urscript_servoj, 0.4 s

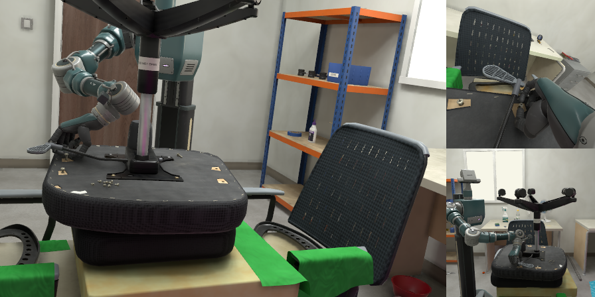R joints 63 -1 -84 70 22 -110 142, 601 62 822, 33 1 -95, 30 -95 10, 4, tips 16 33 105, 21 60 109, 6 44 73, -10 40 66, -22 39 59. Torso joints 672. Camera 1527 887 1144, -91 -37 -21, -40 91 11
servoj([1.1001, -0.0198, -1.4602, 1.2155, 0.3841, -1.9156, 2.4715])
rq_move(244)
set_thumb([0.016, 0.033, 0.105])
set_index([0.021, 0.060, 0.109])
set_middle([0.006, 0.044, 0.073])
set_ring([-0.010, 0.040, 0.066])
set_little([-0.022, 0.039, 0.059])
set_torso([0.672])

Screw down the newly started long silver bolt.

servoj([1.1002, -0.0271, -1.4610, 1.2050, 0.3840, -1.9129, 2.4694])
rq_move(254)
set_thumb([0.011, 0.038, 0.106])
set_index([0.026, 0.052, 0.108])
set_middle([0.006, 0.044, 0.074])
set_ring([-0.010, 0.041, 0.065])
set_little([-0.022, 0.040, 0.059])
